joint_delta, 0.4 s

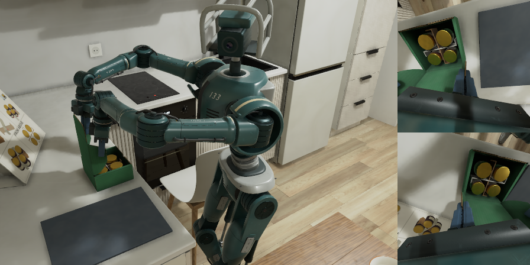R joints 105 44 -106 82 -78 75 -3, 561 -243 178, 13 11 -99, -64 77 0, 2. L joints 98 1 -95 73 -90 82 64, 509 -69 172, 18 -3 -98, 14 99 0, 2. Torso joints 474. Base. Camera 474 1030 839, -25 -83 -49, -96 29 0

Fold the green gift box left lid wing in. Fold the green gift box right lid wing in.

R520535478617420442800498 L521448463492483505751498
